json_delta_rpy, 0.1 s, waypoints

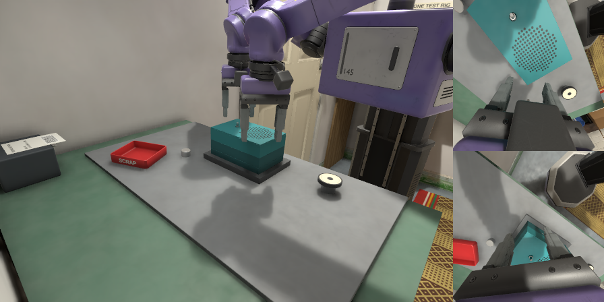R 472 -141 120, 0 0 -100, -87 49 0, 62. L 525 29 119, 0 0 -100, -87 50 0, 63. Base. Camera 866 448 325, -47 -78 -42, -86 51 2

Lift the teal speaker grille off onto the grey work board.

{"right": {"position": {"x": 0.5, "y": -0.6, "z": -32.0}, "rotation": {"roll": 0.1, "pitch": -0.1, "yaw": -0.5}}, "left": {"position": {"x": 1.5, "y": -0.7, "z": -31.9}}, "base": {"forward": -0.2, "left": 0.0, "turn_left": 0.0}}
